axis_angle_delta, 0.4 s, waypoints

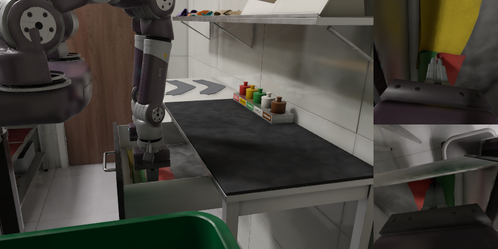R 295 -45 755, 1 0 -100, -100 1 -1, 3. L 294 165 757, 0 0 -100, 100 -1 0, 3. Base. Camera 207 -854 1208, 21 93 -31, 97 -22 0

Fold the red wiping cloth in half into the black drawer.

right position: -2.4 0.0 -0.6; rotation: 0.94 0.35 -0.04 0.5; gripper: 0.1
left position: -2.2 0.0 -0.6; rotation: -0.12 -0.98 -0.18 0.1; gripper: 0.0
base: 0.0 0.0 0.0
